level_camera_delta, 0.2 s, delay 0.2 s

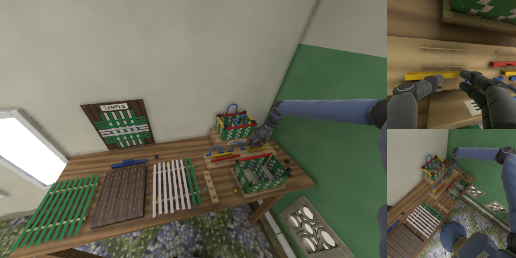R 482 765 692, -24 97 -5, -95 -24 -20, 36, tips 0 -30 176, 15 28 178, -15 29 178. Base. Camera 822, 0 65 76, 100 1 0

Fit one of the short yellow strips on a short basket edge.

R502503500500500500501t500499500i500500500m500500500
